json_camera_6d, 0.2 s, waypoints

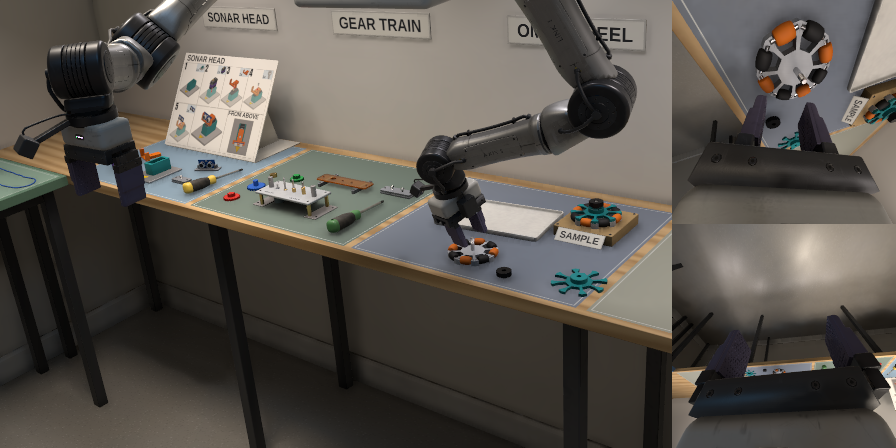R -325 -50 1215, 11 91 39, -78 -16 60, 94. L 265 17 1690, 40 80 45, 78 -55 29, 42. Base. Camera 1600, -11 -91 -39
{"right": {"position": [-0.325, -0.050, 1.215], "rotation": [-0.614, 0.374, -0.695, -0.782, -0.164, 0.602], "gripper": 0.094}, "left": {"position": [0.265, 0.017, 1.690], "rotation": [-0.485, -0.236, 0.842, 0.779, -0.554, 0.293], "gripper": 0.042}, "base": [0.000, 0.000, 0.000]}

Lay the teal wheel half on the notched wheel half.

{"right": {"position": [-0.325, -0.050, 1.215], "rotation": [-0.614, 0.374, -0.695, -0.781, -0.165, 0.602], "gripper": 0.094}, "left": {"position": [0.294, 0.017, 1.667], "rotation": [-0.606, -0.164, 0.779, 0.712, -0.548, 0.439], "gripper": 0.049}, "base": [0.000, 0.000, 0.000]}
